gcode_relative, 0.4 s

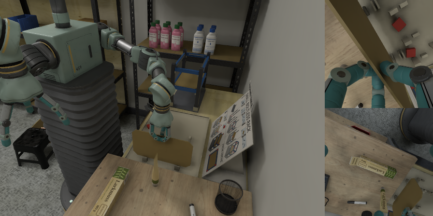R 308 -439 418, 0 0 -100, 0 100 0, 142, tips 0 -82 147, 71 41 147, -71 41 147. L 557 -118 183, 0 0 -100, -9 100 0, 0, tips 0 10 145, 5 -4 144, -6 -4 144. Base. Camera 798 -715 781, -31 77 -57, 92 39 3

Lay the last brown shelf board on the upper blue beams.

T2 G91 G1 X-2.5 Y67.0 Z74.1 A4.2 B1.8 C-11.9 S9.4
T2 M100 (index) 1.1 0.2 0.0
T2 M100 (middle) 3.0 -1.8 -2.0
